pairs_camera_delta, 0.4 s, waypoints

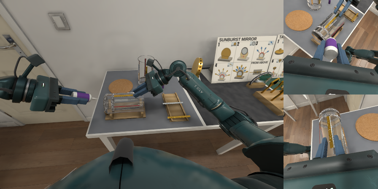R -27 -8 474, -82 46 35, -10 -71 70, 20. L -213 11 360, 64 17 75, 53 60 -60, 31. Base. Head -8 45. Camera 464, 0 -71 -71

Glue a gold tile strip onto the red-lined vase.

R: position x=+5 y=-6 z=-6 rotation rx=-0.1 ry=+0.1 rz=+0.1 | L: position x=+0 y=+0 z=+0 rotation rx=-0.1 ry=+0.0 rz=-0.4 grip=-5 | base forward=+0 left=+0 turn_left=+0.0 | head pan=+0.1 tilt=-0.1
